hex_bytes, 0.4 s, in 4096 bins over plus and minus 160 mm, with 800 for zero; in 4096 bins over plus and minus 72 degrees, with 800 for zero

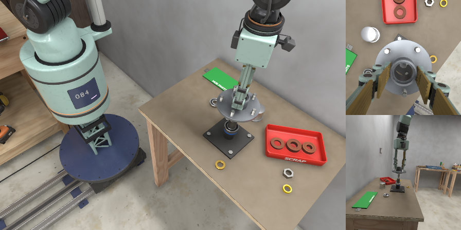R 211 571 536, 0 100 0, -39 0 -92, 57. Base. Camera 805, 0 78 63, 100 0 0

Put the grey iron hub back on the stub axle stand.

7FF7FE97C800800800BBA800800800
